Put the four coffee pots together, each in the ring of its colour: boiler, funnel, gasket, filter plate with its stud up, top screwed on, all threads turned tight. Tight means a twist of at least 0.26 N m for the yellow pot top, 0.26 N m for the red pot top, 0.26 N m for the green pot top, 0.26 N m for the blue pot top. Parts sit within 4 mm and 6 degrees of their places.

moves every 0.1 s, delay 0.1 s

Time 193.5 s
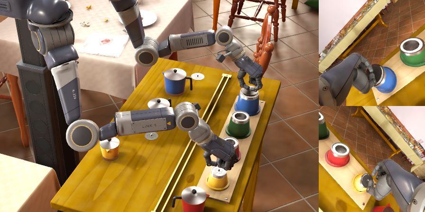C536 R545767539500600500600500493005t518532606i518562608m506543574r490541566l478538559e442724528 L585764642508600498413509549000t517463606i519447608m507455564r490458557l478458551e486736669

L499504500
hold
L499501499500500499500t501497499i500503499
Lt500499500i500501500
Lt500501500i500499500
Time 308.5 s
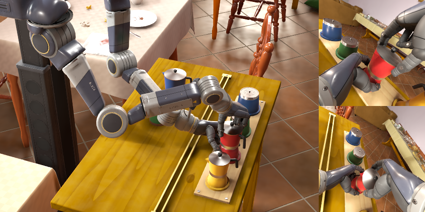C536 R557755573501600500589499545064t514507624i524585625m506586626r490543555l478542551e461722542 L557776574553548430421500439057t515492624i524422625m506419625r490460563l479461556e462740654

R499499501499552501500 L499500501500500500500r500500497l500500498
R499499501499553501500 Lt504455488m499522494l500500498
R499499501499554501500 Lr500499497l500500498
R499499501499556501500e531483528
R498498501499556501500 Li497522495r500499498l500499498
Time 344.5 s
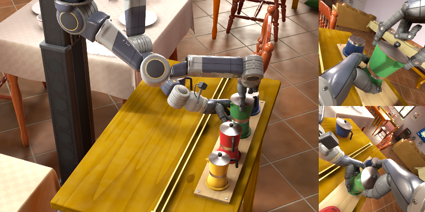C536 R570750607501600501514499599073t516505624i524593626m506593625r490543556l478542551e494700577 L569775608566548442434500425079t515500625i524406626m506407625r490460566l478461559e477738681

Lt500496500i500503500m500505500
Li500504500m500505500
Lt500496500m501500500
Lt500501500i500504500
Li500504500m500499500
hold
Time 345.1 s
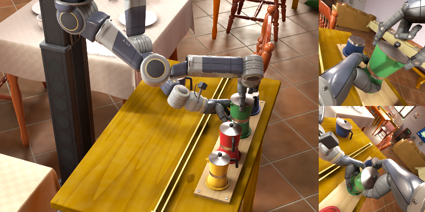C536 R570750607501600500514499599073t516505624i524593626m506593625r490543556l478542551e494700577 L569775608566548442434500425069t515496625i524413626m507410625r490460566l478461559e477738681

Lt500498500i499500500m500502500
Lt501482500i499507500m500509499r500500498l500499499
Lt502467496i499515499m500516497r500500497l501500497
Lt503461493i499519498m499520496l501499497
Lr500500497
Lt502461492i498521497m499521496r500500497l501500498
Ll500500498
Lr500500497l500500498
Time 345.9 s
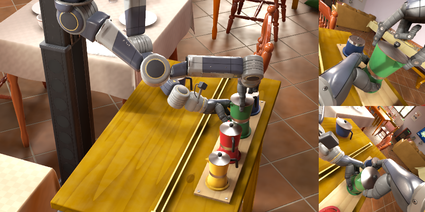C536 R570750607501600500514499599073t516505624i524593626m506593625r490543556l478542551e494700577 L569775608566548442434500425064t515492625i523415625m506412625r490460561l479460555e477738681

Lm500521496l500500498
L499500501500500500500
L499500502r500499497l500499498
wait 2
R498500501499517500500
R497500501499535500500 Li499520498r499499499l500499499
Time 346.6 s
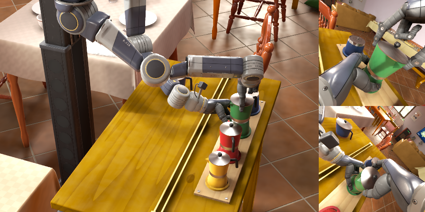C536 R570750607501600500517500599073t516505624i524593626m506593625r490543556l478542551e494700577 L569775608566548442434500425064t515493625i523415625m507413625r490459557l479459552e477738682

R496499500500543500500
R497499501500546500500e468533497
R498499502500549500500
R498499502499551500500 L500500502
R499499502499551500500
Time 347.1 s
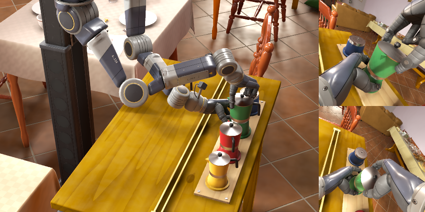C536 R569751607501600499585499553073t516506624i524593626m506593625r490543556l478542551e477717572 L569775608566548442434500425064t515493625i524416626m507413625r490458556l478458551e477738682

R499499502499552501500
R499499502499553501500
R499499502499554500500
R499499501499556501500
R500499501499557501500
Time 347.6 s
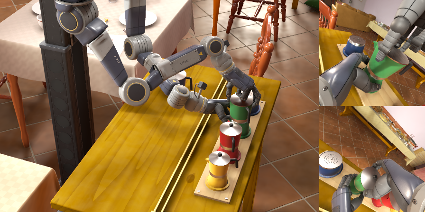C536 R569751608500600499591499459073t516506624i524593626m506593625r490543556l478542551e477723583 L569775609566548442434500425064t515493625i524416626m507413625r490458556l478458551e477738682

R500499501499556501500e536476535
R500499501500554501500
R500499501500552500500 L500500501t502462493i498518498m499518497r500499500
R499499501499541500500 Lt501481499i499508500m499509499
R499499501500524501500 Lt500501500i500499500m500500501r500501500
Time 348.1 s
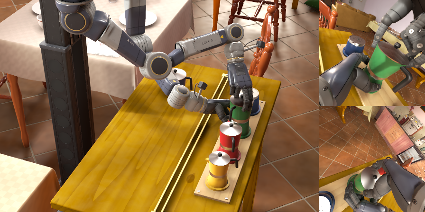C536 R570751608499600499515499401073t516506625i524593626m506593625r490543556l478542551e494711602 L569775609566548442434500425064t515493625i524416626m507413625r490458556l478458551e477738682

R498499500501511501500 Lt500502500i500498500m500498500r500501500
R498499500 Lt500502500i500497500m500497500
Lt500502500i500496500m500496500
Lt500506500i500491500m500493500r500501502l500501502
Lt499506500r500501504l500501503
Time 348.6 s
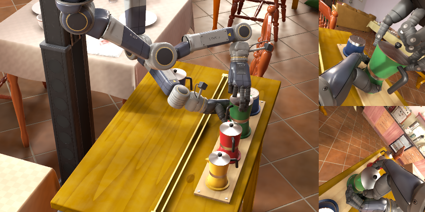C536 R570751608498600500500500400073t516506625i524593626m506593625r490543556l478542551e498705608 L569775609566548442434500425073t516498625i524412626m507409626r490459556l478458551e477738682

Lt500503500r500499505l501503504
Lr500500506l501501505
L498498499t500499500l500500503
Lr500501504l500500503
L499498499r500500502
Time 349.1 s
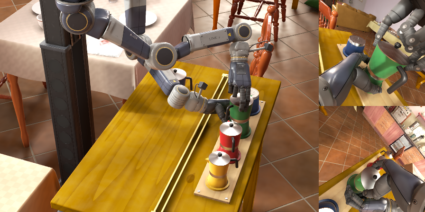C536 R570751608498600500500500400073t516506625i524593626m506593625r490543556l478542551e498705608 L569775609566548442434500425082t515502625i524405626m507405625r490459564l478460557e477738682

Lr500500502l501501502
hold
R499498501500499499500t502545489
R499496500500495499500
R499495500500487500500
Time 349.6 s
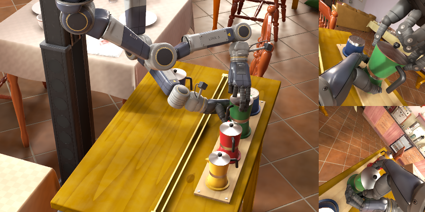C536 R570751608498600499501499400073t516506624i524593626m506593625r490543556l478542551e498705607 L570775608566548442434500425082t515502625i524405626m507404625r490460566l479461559e477738681

R499495500501471500500 L499499501
R498496500501457500500e476528464
R497498499501449500500e470529459
R497498500501446500500
R498497500501445499500
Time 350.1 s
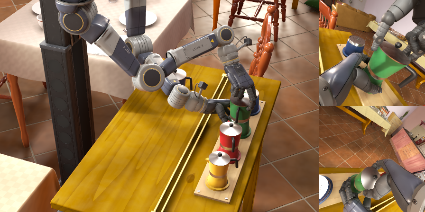C536 R570750607498600499565500424073t516506624i524593626m506593625r490543556l478542551e488717594 L570775608566548442434500425082t515502625i524405626m507404625r490460566l479461559e477738682

R498497501501444499500e472511468
R498497500500445500500
R499497500500446500500
R499497500501448500500
R500497499501449500500 Lt500501500m500501500
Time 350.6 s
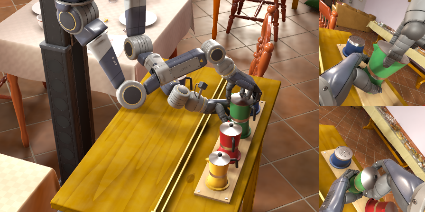C536 R569750607501600498599500516073t516506624i524593626m506593625r490543556l478542551e474723578 L570775608566548442434500425082t515502625i524405626m507404625r490460566l479461559e477738682

R500497499501450501500 Lt500496500i500504500m500505500
R500497499501450501500
R500496500501450501500 Li500504500m500505500
R501496500500452500500 Lt500497500i500504500m500505500
R501495501500457500500 Lt500502500i500504500m500505500
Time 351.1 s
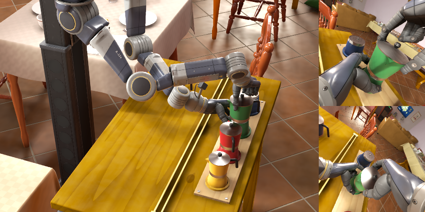C536 R570750606501600499546500589073t516506624i524593626m506593625r490543556l478542551e483712572 L570775608566548442434500425074t515498625i524409626m507410625r490460566l479461559e477738681

R499495502501476500500 Li500504500m500505500
R498496502501498500500 Li500504500m500501500
R498497501500511500500 Li500504500
R498497500500517500500 Lt499501500i500504500
R498498501500529500500e477520488 Li500499500
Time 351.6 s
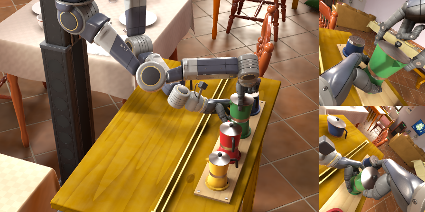C536 R570750607501600500528500596073t516505624i524593626m506593625r490543556l478542551e490705575 L570775608566548442434500425072t516501625i524415626m507413626r490460566l479461559e477738682

R498499501499543500500 Lt500487501i499506500m499507499r500500499l500500499
R498498502500549500500 Lt501471500i499513499m499514498r500500497l500500498
R498497502500550500500 L498499501t502459495i498520497m499519495l501500497
R498497502500550500500 Lm500519496r500500497
R499498502500550500500 Li498520497m500520495r500500497l501499497
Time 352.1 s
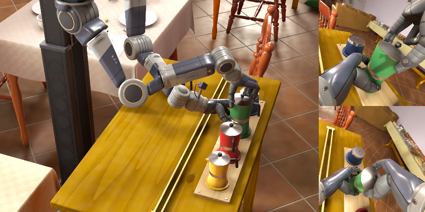C536 R569750607500600499589500546073t515506624i524593626m506593625r490543556l478542551e476718572 L569775608566548442434500425065t515496625i524417625m506415625r490460563l479461557e477738682

R499498502500550500500
R499497503499551500500 Lr500500497l500500498
R500497503499552501500 Lm499519496r500500497l500500498
R500498502500553501500e528489527
R500497502499553500500
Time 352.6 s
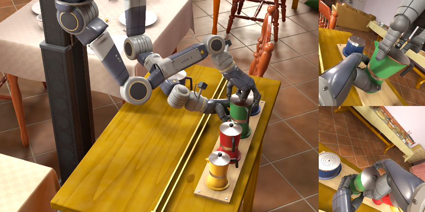C536 R570750607500600499589500454073t515506624i524593626m506593625r490543556l478542551e478722583 L569775608566548442434500425065t515496625i524417625m507415625r490460559l479461553e477738682

R500497502499552501500 Lr500499498l500499498
R500497502500551501500
R499497502500550501500 Lt503464495i499518497
R498497502499540501500 Lt501483500i499509500m500509499l500500501
R498496502499524500500 Lt500501500i500499500m500500501r500501501
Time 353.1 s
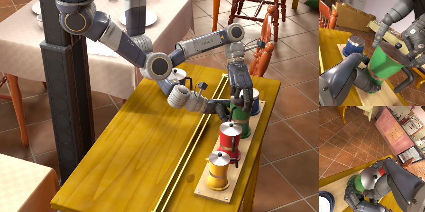C536 R570750607499600500515500401073t515506624i524593626m506593625r490543556l478542551e494711601 L570775608566548442434500425065t514496625i524417625m506415625r490459557l479460551e477738682

R498496502500511500500 Lt500501500i500498500m500498500
R498497501 Lt500502500i500497500m500497500
Lt500503500i500497500m500497499
Lt500506500i499490500m500492500r500500502l500500502
Lm499491500r500500504
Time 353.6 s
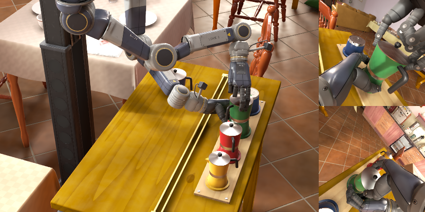C536 R570750608498600499500499400073t515506624i524593626m506593625r490543556l478542551e498706607 L569775608566548442434500425073t514500625i524413626m507411625r491460558l478460553e477738682

Lt501502500i500493500m499494500r500501504l501501505
Lt501498500i500498500m500499500r500500502
L499499501t501498499r500500502l501501504
Lr500500502l500500502
Ll500500502
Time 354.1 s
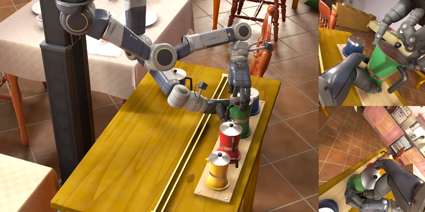C536 R570750608498600499500499400073t515506624i524593626m506593625r490543556l478542551e498706607 L569775608566548442434500425082t515501625i523404626m507404625r491460563l479461558e477738682

L499499501r500500502
hold
R499497500500496500500
R499497500500479500500t505545490i499475499m499475496e489515481 Lr499499501
R498498500501461500500
R497499500501451500500
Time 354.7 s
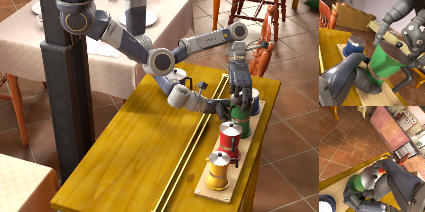C536 R570750608498600499522499402073t516506624i524593626m506593625r490543556l478542551e496708603 L570775609566548442434500425082t515502624i523404626m507405625r490460565l479461560e477738682

R497498500501446499500e468526460
R498497500500443499500
R498497501500443500500
R498497501500444500500e476508470
R499497500501445500500
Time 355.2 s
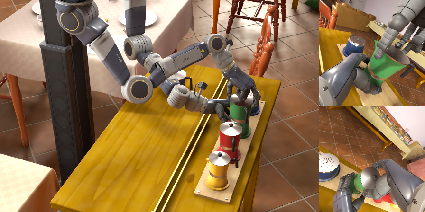C536 R569750607499600498595500468073t517506624i524593626m505593625r490543556l478542551e479722584 L569775609566548442434500425082t515502624i523404626m507405625r490460566l479461560e477738682

R499497499501446500500t502545490
R499497499501448500500
R499497500501450500500 Lt500494500i500504500m500505500
R500497500501451500500
R501496499501451501500 Lt500494500i500504500m500505500
